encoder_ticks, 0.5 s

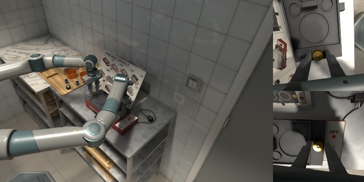R joints 83 37 -72 70 -100 101 37, 733 -331 93, -1 1 -100, -9 -100 -1, 42. L joints 88 -2 -80 53 -98 97 -34, 726 -63 93, 0 0 -100, -100 -2 0, 42. Torso joints 712. Base. Camera 170 -940 981, 58 50 -65, 69 -72 5
2996,2473,1230,2849,914,3200,2465,42,3053,2023,1135,2648,935,3147,1657,42,712,0,0,2048

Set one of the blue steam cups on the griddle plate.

3032,2457,1237,2888,915,3199,2356,42,3086,2087,1182,2732,966,3170,1850,42,712,0,0,2048
